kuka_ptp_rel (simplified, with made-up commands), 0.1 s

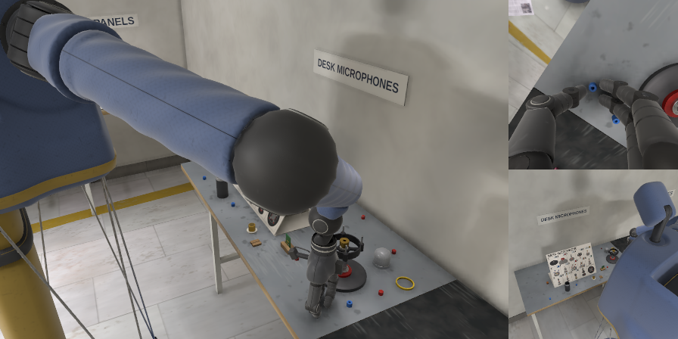R joints 62 78 -97 111 -59 -17 91, 496 -564 22, 0 0 -100, 89 46 0, 20, tips 0 -22 177, 15 20 178, -15 20 178. Torso joints 872. Base. Camera -54 -1106 797, 49 74 -45, 82 -57 -3

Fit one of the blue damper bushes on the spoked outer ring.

GRIP(17.6)
SET_thumb({thumb_x 0.0, thumb_y 2.9, thumb_z 0.4})
SET_index({index_x 0.0, index_y -3.1, index_z 0.1})
SET_middle({middle_x 0.0, middle_y -3.0, middle_z 0.1})
